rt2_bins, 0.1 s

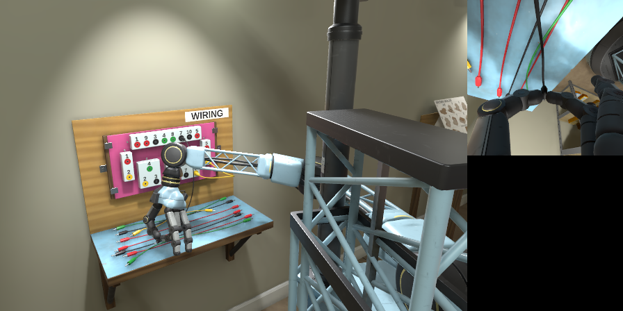R -461 569 790, -24 -26 -93, 75 -66 0, 4, tips 0 -16 159, 30 95 176, 0 11 161, -30 97 176. Base. Camera -375 -359 1342, 16 94 -29, 98 -17 -1

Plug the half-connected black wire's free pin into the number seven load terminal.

0 129 127 128 128 128 124 255 128 128 128 128 128 128 128 128 128 128 128 128 128 128 128
